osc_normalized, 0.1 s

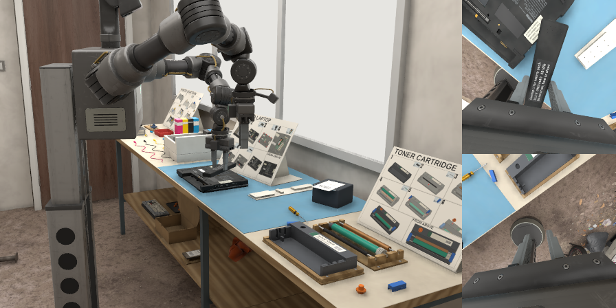R 450 -290 1143, 0 0 -100, 0 -100 0, 30. L 427 245 928, 0 0 -100, 80 -60 0, 40. Base. Camera 258 -1688 1457, 11 97 -24, 99 -11 0

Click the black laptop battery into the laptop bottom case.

[0.000, 0.000, 0.000, 0.000, 0.000, 0.000, 0.45, 0.001, 0.060, -0.006, 0.001, 0.001, -0.199, 0.46, 0.000, 0.000, 0.000]
